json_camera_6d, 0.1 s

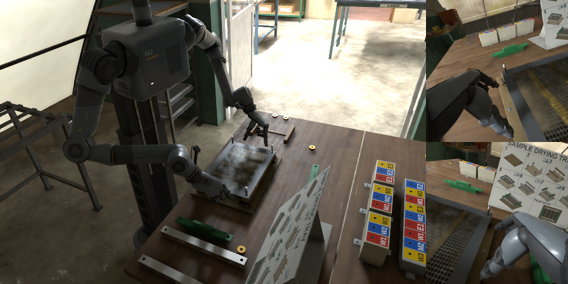R 21 197 1170, 21 56 80, 83 32 -45, 62, tips 17 -9 123, 28 96 126, 6 44 75, -13 40 67. L 204 -7 1448, -14 95 27, -93 -22 30, 63, tips 17 9 123, 28 -97 126, 6 -44 75, -13 -41 66. Base. Camera 893, -6 -82 -57
{"right": {"position": [0.021, 0.197, 1.170], "rotation": [0.513, -0.760, 0.399, 0.832, 0.325, -0.450], "gripper": 0.062, "thumb": [0.017, -0.009, 0.123], "index": [0.028, 0.096, 0.126], "middle": [0.006, 0.044, 0.075], "ring": [-0.013, 0.040, 0.067]}, "left": {"position": [0.204, -0.007, 1.448], "rotation": [-0.343, 0.207, -0.916, -0.929, -0.220, 0.298], "gripper": 0.063, "thumb": [0.017, 0.009, 0.123], "index": [0.028, -0.097, 0.126], "middle": [0.006, -0.044, 0.075], "ring": [-0.013, -0.041, 0.066]}, "base": [0.000, 0.000, 0.000]}

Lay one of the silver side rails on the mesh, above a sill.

{"right": {"position": [0.018, 0.181, 1.155], "rotation": [0.513, -0.760, 0.399, 0.832, 0.326, -0.450], "gripper": 0.062, "thumb": [0.017, -0.009, 0.123], "index": [0.029, 0.100, 0.125], "middle": [0.006, 0.044, 0.074], "ring": [-0.013, 0.040, 0.066]}, "left": {"position": [0.204, -0.027, 1.438], "rotation": [-0.344, 0.208, -0.916, -0.929, -0.220, 0.298], "gripper": 0.063, "thumb": [0.017, 0.008, 0.123], "index": [0.028, -0.101, 0.125], "middle": [0.006, -0.044, 0.074], "ring": [-0.013, -0.041, 0.066]}, "base": [0.000, 0.000, 0.000]}
